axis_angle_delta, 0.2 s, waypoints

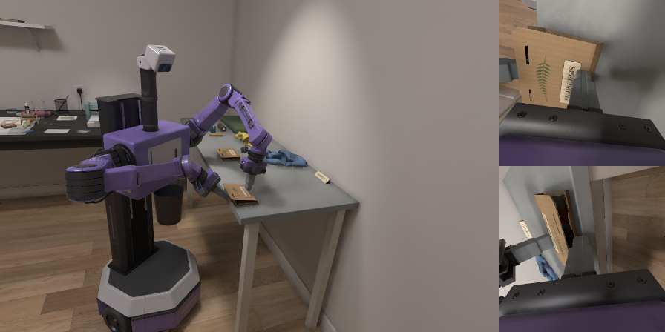R 430 -4 18, 51 57 -64, -43 -48 -77, 0. L 489 82 36, -10 -12 -99, 66 74 -16, 0. Base. Camera 924 -870 569, -39 84 -39, 89 45 9

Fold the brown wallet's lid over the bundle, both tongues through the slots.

right position: -0.5 -0.3 -0.2; rotation: 0.04 0.82 0.58 0.3
left position: 0.4 0.2 -0.2; rotation: -0.72 0.69 0.10 0.4; gripper: 0.0
base: 0.0 0.0 0.0
